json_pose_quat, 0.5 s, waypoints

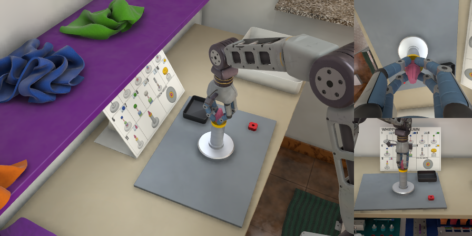R 690 -403 1016, -1 0 -100, 91 -41 -1, 6, tips 20 -11 146, 18 11 145, -18 12 146, -18 -11 145. Base. Camera 669 422 1821, 14 -69 -71, -98 -19 -1
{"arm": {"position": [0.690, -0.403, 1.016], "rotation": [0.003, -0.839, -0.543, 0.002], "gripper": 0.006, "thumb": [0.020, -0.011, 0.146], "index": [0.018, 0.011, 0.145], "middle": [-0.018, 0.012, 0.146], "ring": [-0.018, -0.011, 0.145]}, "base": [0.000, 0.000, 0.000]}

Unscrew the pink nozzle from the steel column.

{"arm": {"position": [0.690, -0.403, 1.017], "rotation": [0.004, -0.382, -0.924, -0.001], "gripper": 0.000, "thumb": [0.019, -0.002, 0.142], "index": [0.018, 0.000, 0.140], "middle": [-0.018, -0.004, 0.139], "ring": [-0.018, 0.002, 0.140]}}
